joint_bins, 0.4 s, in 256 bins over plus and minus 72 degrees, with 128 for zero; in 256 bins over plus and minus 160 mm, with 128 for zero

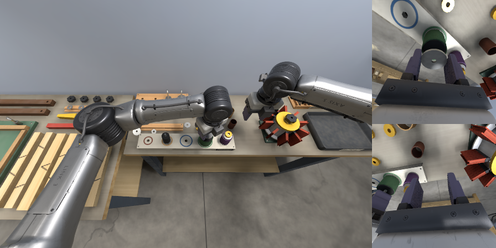R joints 102 51 -105 107 -84 83 -125, 510 -260 1014, 0 0 -100, 0 -100 0, 50. L joints 80 5 -82 94 80 -98 117, 455 -85 981, 0 0 -100, 50 -87 0, 46. Torso joints 399. Base. Head 0 61. Camera 226 0 1450, 49 0 -87, 0 -100 0

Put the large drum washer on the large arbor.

128 128 128 128 129 128 128 135 128 128 127 127 128 129 128 104 127 128 128 128 128 128
